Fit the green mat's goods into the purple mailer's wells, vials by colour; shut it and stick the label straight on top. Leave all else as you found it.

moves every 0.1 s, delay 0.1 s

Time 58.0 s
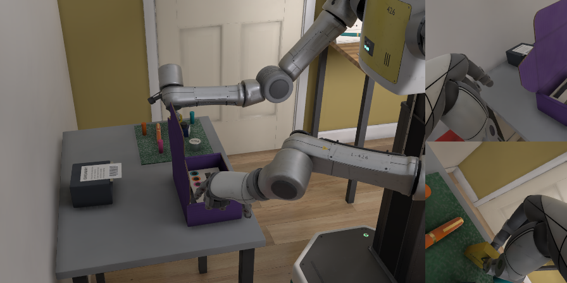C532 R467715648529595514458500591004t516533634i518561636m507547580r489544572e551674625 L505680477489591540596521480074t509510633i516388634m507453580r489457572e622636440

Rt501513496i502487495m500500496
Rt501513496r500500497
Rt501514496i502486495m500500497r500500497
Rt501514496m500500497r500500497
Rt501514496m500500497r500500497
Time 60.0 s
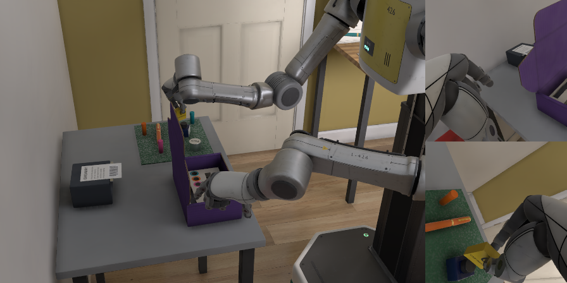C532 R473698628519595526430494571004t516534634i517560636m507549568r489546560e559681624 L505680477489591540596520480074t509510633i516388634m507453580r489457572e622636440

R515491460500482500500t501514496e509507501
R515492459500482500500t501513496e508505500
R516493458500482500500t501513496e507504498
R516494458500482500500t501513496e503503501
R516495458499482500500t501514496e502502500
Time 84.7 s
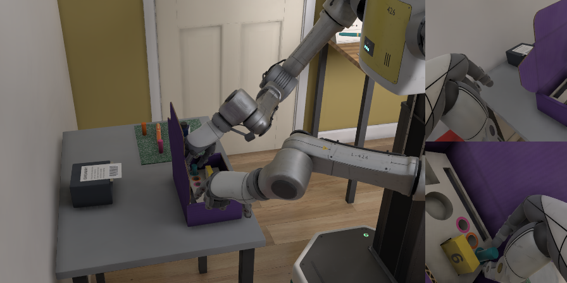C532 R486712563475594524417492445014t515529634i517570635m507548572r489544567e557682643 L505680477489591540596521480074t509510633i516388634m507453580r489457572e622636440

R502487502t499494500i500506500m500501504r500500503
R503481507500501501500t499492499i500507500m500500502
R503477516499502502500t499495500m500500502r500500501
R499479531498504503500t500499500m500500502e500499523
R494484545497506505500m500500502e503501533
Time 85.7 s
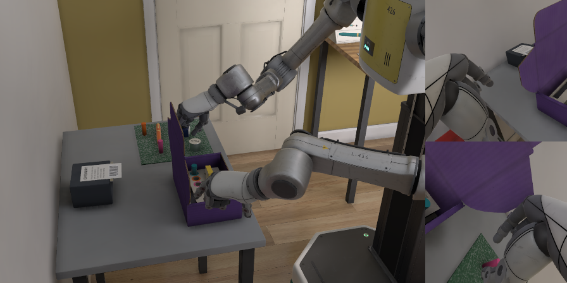C532 R477700595469592523410480461024t514522634i517579635m507547580r489543571e560681666 L505680477489591540596521480074t509510633i516388634m507453580r489457572e622636440

R470501545500509500500
R467501542500510499500e490489511
R465501540500510498500e486487507
R463500539501510497500e482485502
R462500538501511496500e479484497
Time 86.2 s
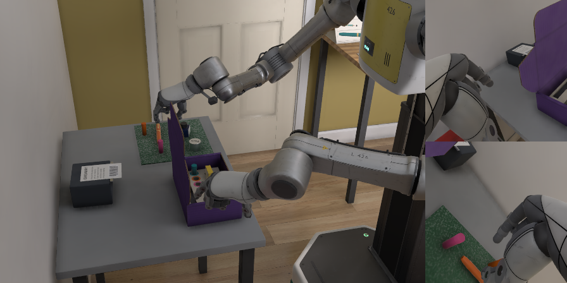C532 R458701618477593528404483478024t514522634i517579635m507547580r489543571e554676672 L505680477489591540596521480074t509510633i516388634m507453580r489457572e622636440

R462501535501511494500
R463503532501511494500
R469504525501509495500
R479506517500505497500
R490504508
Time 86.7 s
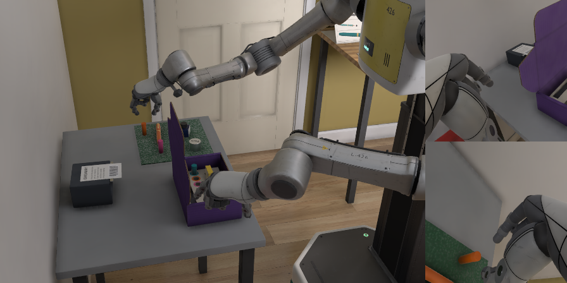C532 R442703632492594532400493494024t514522634i517579635m507547580r489544571e545668668 L505680477489591540596520480074t509510633i516388634m507453580r489457572e622636440

R498501503500501501500
hold
hold
hold
hold
hold
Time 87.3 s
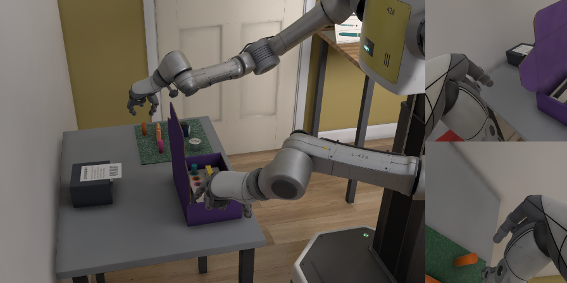C532 R440704633492594532400493495024t514522634i517579635m507547580r489544571e544667667 L505680477489591540596520480074t509510633i516388634m507453580r489457572e622636440

R501500500
hold
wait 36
R501507501t500502500i499499500
R502514501t501505500i500496500
R502518501i500496500
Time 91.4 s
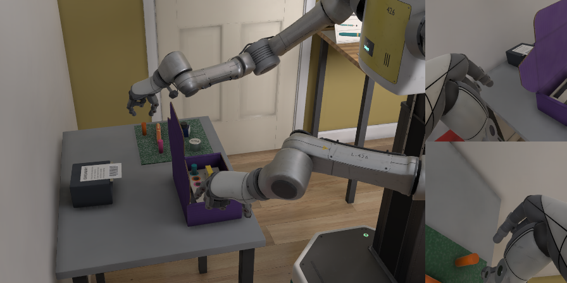C532 R440705633492594532400493495024t514523634i517579635m507547580r489544571e544668666 L505680477489591540596521480074t509510633i516388634m507453580r489457572e622636440

R501517502501500500500t501504500i500496500
R501515501t501504500i500496500
R501512501500500500500i500496500
R501507501t501503500i500496500
Rt501503500i500496500
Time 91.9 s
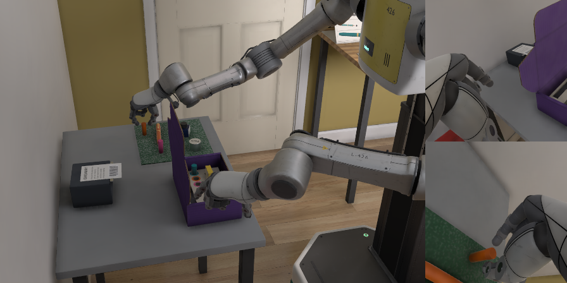C532 R441714633492594532400493495014t515530634i517573635m507547580r489544571e546670664 L505680477489591540596520480074t509510633i516388634m507453580r489457572e622636440

Rt501503500i500496500
Rt501503500i500495500
Rt501503500i500495500
Rt500503500i500495500
Rt500503500i500495500
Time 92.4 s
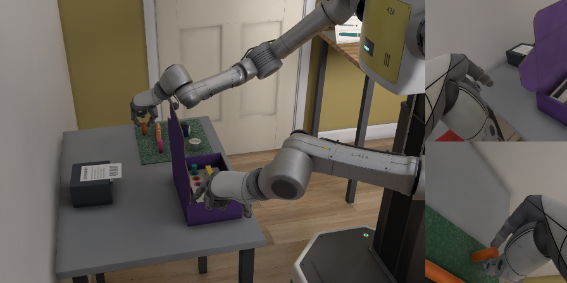C532 R441715633492594532400493495006t516534634i517566636m507547580r489544571e546670664 L505680477489591540596521480074t509510633i516388634m507453580r489457572e622636440

Rt500501500i500498500
Rt500505499i501494498m500500499r500500499
Rt501510497i502490496m500500497r500500497
Rt501513496i502488496m500500496
Rt501513496r500500497
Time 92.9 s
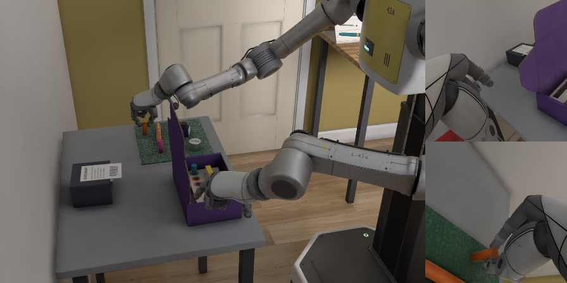C532 R441715633492594532400493495004t516535634i517563635m507547579r489544570e546670664 L505680477489591540596521480074t509510633i516388634m507453580r489457572e622636440

Rt501513496i502488496m500500497r500500497
Rt500509498i501491498m500500497r500500497
Rt500505499i500495499m500500497r500500497
Rm500500497r500501497
Ri501494498m500500497
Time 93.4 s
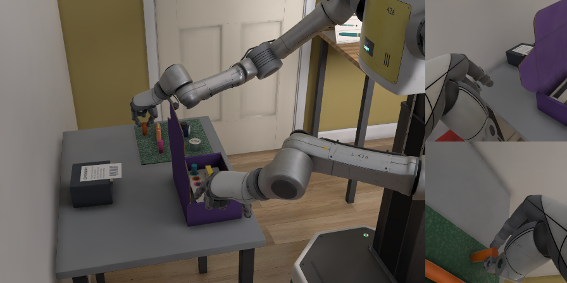C532 R441715633492594532400493495004t516535634i517564636m507547573r489544565e546670664 L505680477489591540596521480074t509510633i516388634m507453580r489457572e622636440

Rm500501498r500502499
hold
R504494498
R509483493500501501500
R519478485500503502500
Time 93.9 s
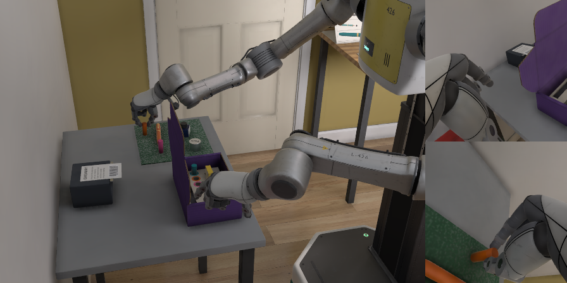C532 R442713632492594532400493495005t516535634i517563636m507548571r489546563e546670665 L505680477489591540596520480074t509510633i516388634m507453580r489457572e622636440

R531480476500504502500t501507498e507508495
R539484468500505502500t501509498i501493498e510511490
R540486465500506502500t501510497i502491497m500500498r500500499e510513483
R539489464500506501500t501511497i502490497r500500498e508513477
R538490462500506500500t501512496i502489496m500500498r500501498e506511472
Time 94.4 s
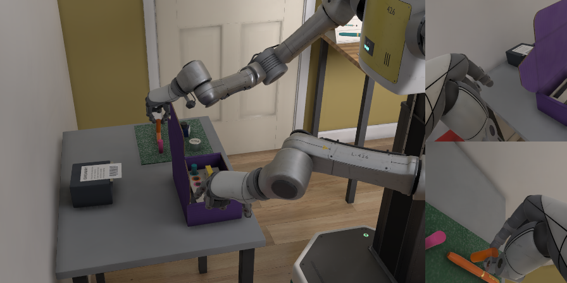C532 R459704617490594533401488503004t516536634i517563636m507548570r489546562e552677659 L505680477489591540596521480074t509510633i516388634m507453580r489457572e622636440

R537489460500506500500t501513496i501487495e505508468
R535488459500506499500t501513496m500500499e503505464
R533488457500506498500t501513496r500500499e501502460
R530488455500506498500t501512496i502488496e500499456
R527489454500506497500t501512496e499495453
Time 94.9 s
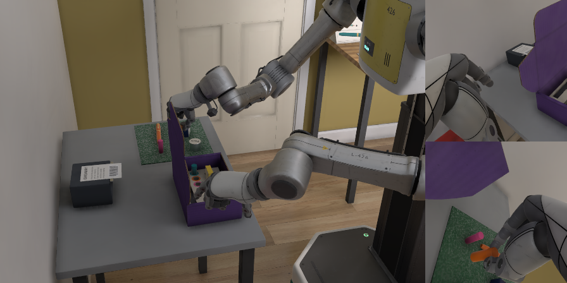C532 R476699597493594533401489513004t516536634i517563635m507548568r489547561e554680645 L505680477489591540596520480074t509510633i516388634m507453580r489457572e622636440

R523490452500507497500t501513496e498492450
R519492450500507497500e498488448
R515496449499506497500e498484449
R510504451499505496500e493478458
R504514456499504497500t501513496e486474469
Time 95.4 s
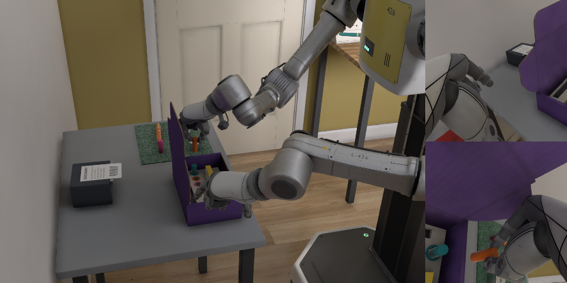C532 R487695571502594533403493525004t516536634i517563635m507548568r489547560e554676620 L505680477489591540596520480074t509510633i516388634m507453580r489457572e622636440

R499521468499503498500t501513496e486478480
R498523483t501513496e490486491
R499517495t501513496e494494499
R499507500t501513496
Rt501511497i502490497
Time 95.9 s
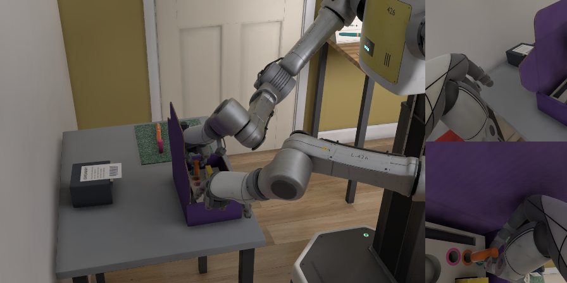C532 R488705556507594533404497529004t516536634i517563635m507548568r489547560e549667611 L505680477489591540596520480074t509510633i516388634m507453580r489457572e622636440

Rt501507498i501494498
Rt501506499i501495499m500500501r500499501
Rm500500502r500499502
hold
R501499502t500505499m500500502r500500502
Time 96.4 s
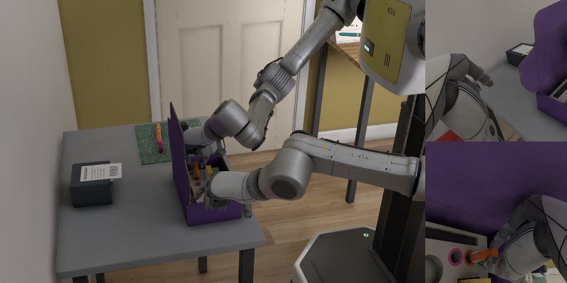C532 R487705556507595532404497529004t516536634i517564636m507548570r489546561e549667611 L505680477489591540596520480074t509510633i516388634m507453580r489457572e622636440

hold
hold
hold
hold
hold
R501502501501500501500
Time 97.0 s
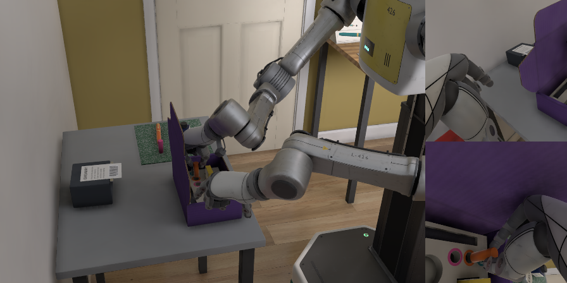C532 R487705556507595532404497529005t516535634i517564636m507548571r489546563e549667611 L505680477489591540596521480074t509510633i516388634m507453580r489457572e622636440

R500505501502501502500e497495498
R500505501e495494499
R500504502t501507498i500493498e495495500
R501505502t501506498i500494498
R501507501
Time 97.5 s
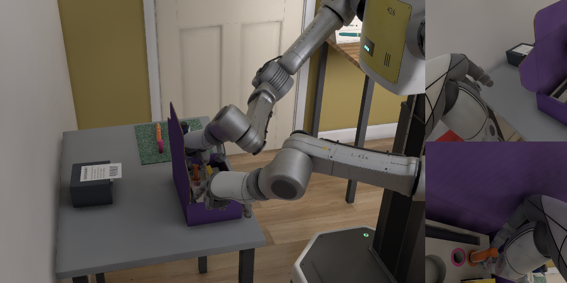C532 R487708556505594534405495530004t516535634i517564636m507548571r489546563e548666612 L505680477489591540596521480074t509510633i516388634m507453580r489457572e622636440

R501508501
R501508501
hold
hold
hold
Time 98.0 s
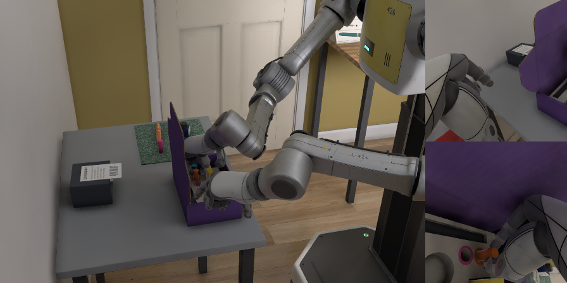C532 R487711556505594534405495530004t516535634i517564636m507548571r489546563e549667611 L505680477489591540596520480074t509510633i516388634m507453580r489457572e622636440

hold
hold
R501499502
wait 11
Rt500503499i500497499
Rt500499500i500499500
R501500501i500501500
hold
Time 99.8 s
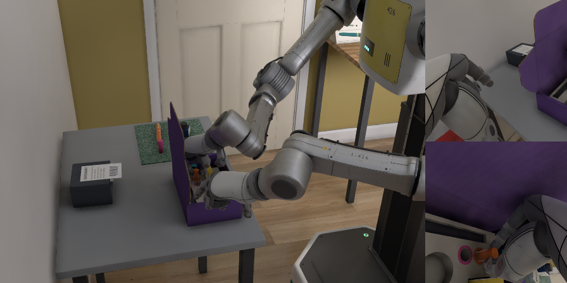C532 R487712556505594534405495530006t516534634i517564636m507548571r489546563e549667612 L505680477489591540596521480074t509510633i516388634m507453580r489457572e622636440

Rt500499500i500501500
Ri500502500
Rt499495500i499505500
Ri499506500m500500502r500499504
Rt500498500m500501504r500499505
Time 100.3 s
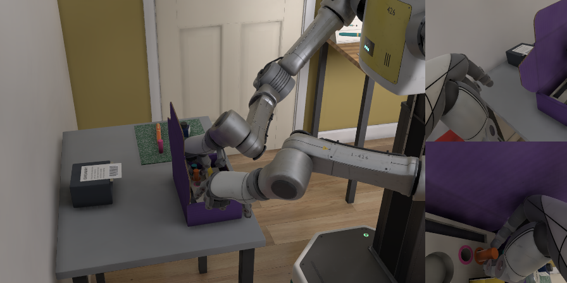C532 R487712556505594534405495530013t515530634i516569636m507548572r489545564e549667612 L505680477489591540596521480074t509510633i516388634m507453580r489457572e622636440

Rt500501500i500502500m499499507r500499506
Rr500499504
Rm500499504r500499503
Rm500500502
Rm500500502
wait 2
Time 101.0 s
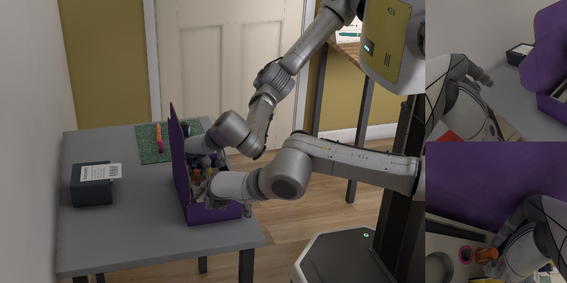C532 R487712556505594534405495530012t515531634i516572636m507547580r489544571e549667612 L505680477489591540596521480074t509510633i516388634m507453580r489457572e622636440

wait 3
R502492502t500498500i500501500
R503485503t499495500i500504500
R504480508500498501500t499495500i500505500
R504478517501497502500
R502481532501494503500e492506536
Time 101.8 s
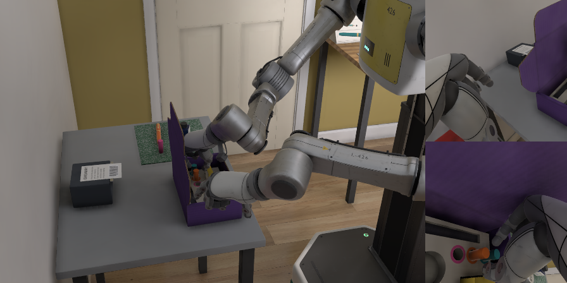C532 R488705558503594534404494528019t515526634i517576636m507547580r489544571e547668616 L505680477489591540596521480074t509510633i516388634m507453580r489457572e622636440

R498486545500492505500e492509551
R493493551500491505500e494509558
R489498552500490504500e497506558
R485501550500491503500e499502555
R482502549500492502500e500498553
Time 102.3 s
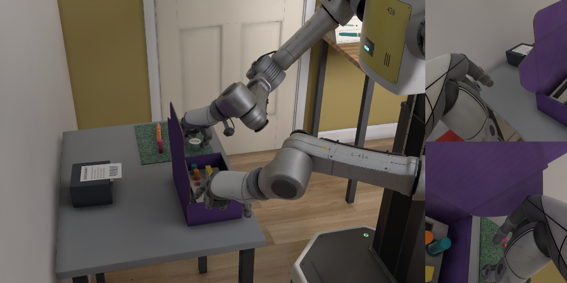C532 R485701579492594533402486514020t514525634i517577636m507547580r489544571e545672641 L505680477489591540596521480074t509510633i516388634m507453580r489457572e622636440

R480503548499492501500e500495550
R477504548499493499500e501492547
R475506547498494498500e501489543
R473506545498494497500
R471506544498494495500
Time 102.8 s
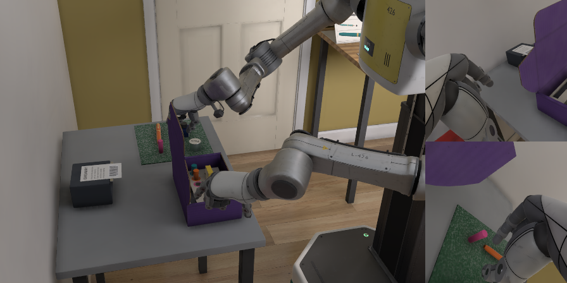C532 R473703604487594530401486500020t514525634i517577636m507547580r489544571e545669668 L505680477489591540596521480074t509510633i516388634m507453580r489457572e622636440

R470507542499494494500
R469508540499494494500
R471509536499495494500
R478510527499497495500e494488508
R486511518499498497500
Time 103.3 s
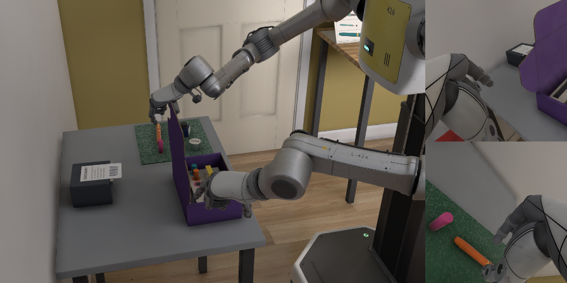C532 R457708626495596528401497490020t514525634i517577636m507547580r489544571e545661681 L505680477489591540596521480074t509510633i516388634m507453580r489457572e622636440

R494506508
R499501503
hold
hold
hold
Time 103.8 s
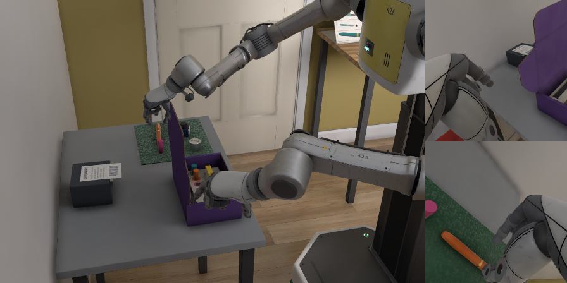C532 R453711630497596527401500488020t514525634i517577636m507547580r489544571e544659682 L505680477489591540596520480074t509510633i516388634m507453580r489457572e622636440

hold
R501500500
hold
R501500500
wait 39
R500506503t501503500i500496500
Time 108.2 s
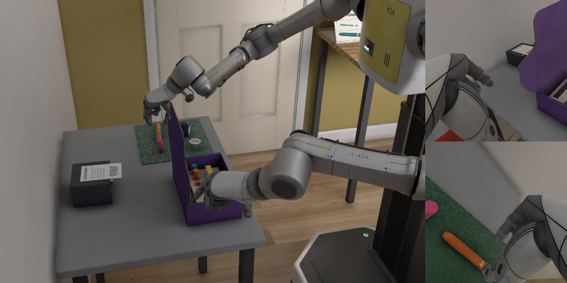C532 R453711630497596527401500488020t514525634i517577636m507547580r489544571e544660682 L505680477489591540596520480074t509510633i516388634m507453580r489457572e622636440

R499514504t501507500i500493500
R500518504i500493499
R501518503t501505500i500493499
R501516501t501504500i500494500
R501513500t501504500
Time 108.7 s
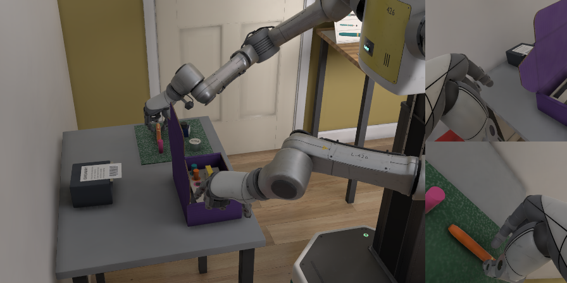C532 R453719631497596527401500488009t516532634i517568635m507547580r489544571e545662681 L505680477489591540596520480074t509510633i516388634m507453580r489457572e622636440

R501507500t500504500i500495500
Rt501504500i501494500
Rt501505500i501494500
Rt500503499i501495498
Rt501508497i502491496m500500497r500500498
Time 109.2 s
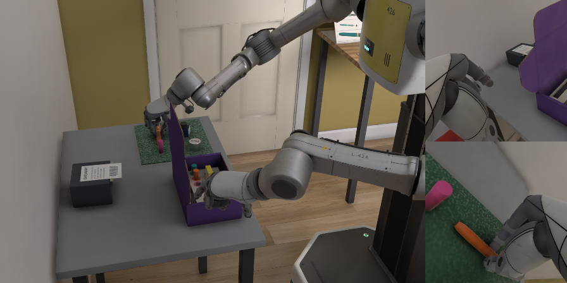C532 R453722631497596527401500488002t516536635i517563637m507547580r489544571e546663680 L505680477489591540596521480074t509510633i516388634m507453580r489457572e622636440

Rt501513495i502487494r500500497
Rt501513496i502488496m500500496r500500497
Rt501513496m500500497r500500497
Rt501511497i502490497m500500497r500500497
Rt501511497m500500497r500500497
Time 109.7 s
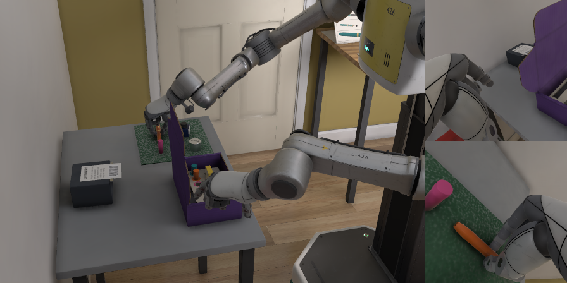C532 R453722631497596527401500488001t516537634i518562635m507547575r489544566e546664680 L505680477489591540596521480074t509510633i516388634m507453580r489457572e622636440

Rt501511497m500500497r500501497
Rt501511497m500500497r500501497
hold
Rt501511497m500500497r500501498
hold
Rt501511497m500500497r500501498
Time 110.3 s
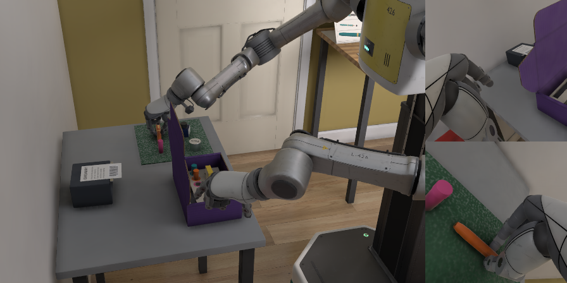C532 R453722631497596527401500488002t516537634i518562635m507548570r489545562e546664680 L505680477489591540596521480074t509510633i516388634m507453580r489457572e622636440

hold
hold
hold
R503487499500500501500
R506474495
R513466485500499504500t502510497i501491497m500501499r500501500e498493505
